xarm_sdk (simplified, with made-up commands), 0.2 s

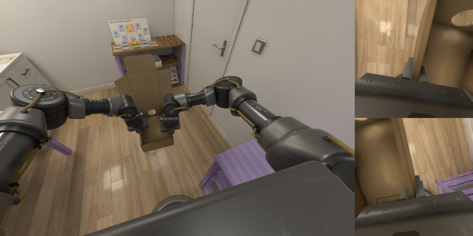R 547 -80 51, 34 0 -94, 1 -100 0, 9. L 600 91 51, 34 0 -94, 2 -100 0, 9. Base. Head -15 50. Camera 125 -19 678, 62 -17 -77, -26 -97 0
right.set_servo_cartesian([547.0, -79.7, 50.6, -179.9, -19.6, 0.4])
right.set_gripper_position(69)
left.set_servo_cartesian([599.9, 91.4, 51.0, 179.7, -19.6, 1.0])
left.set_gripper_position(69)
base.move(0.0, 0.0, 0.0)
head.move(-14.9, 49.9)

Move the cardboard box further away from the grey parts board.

right.set_servo_cartesian([546.3, -81.9, 51.1, -179.8, -19.6, 0.2])
right.set_gripper_position(0)
left.set_servo_cartesian([600.8, 90.1, 50.8, 180.1, -20.0, 1.6])
left.set_gripper_position(0)
base.move(-1.5, 0.0, 3.4)
